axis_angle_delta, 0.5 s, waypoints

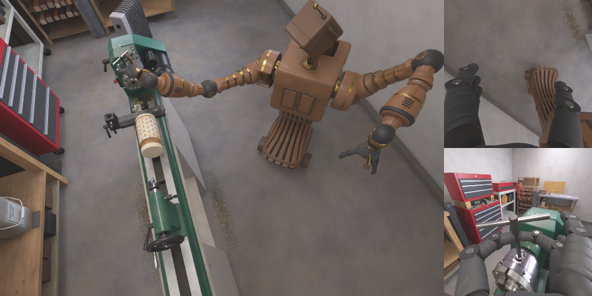R 506 -839 859, -31 -95 -8, -95 30 9, 3, tips 0 -14 129, 23 78 145, 0 7 131, -23 79 145. L 434 371 617, 0 0 -100, 0 -100 0, 126, tips 0 76 145, 23 -74 147, 0 -74 147, -23 -74 147. Camera 1146 97 1682, -42 -27 -87, -45 89 -6

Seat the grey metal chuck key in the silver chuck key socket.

right position: -0.9 -0.6 -0.2; rotation: 0.56 -0.83 0.07 6.9; gripper: 0.0; thumb: 0.0 0.9 -0.6; index: 0.0 0.0 0.0; middle: 0.0 -1.5 -1.1; ring: 0.0 0.0 0.0
left position: 0.0 0.1 0.0
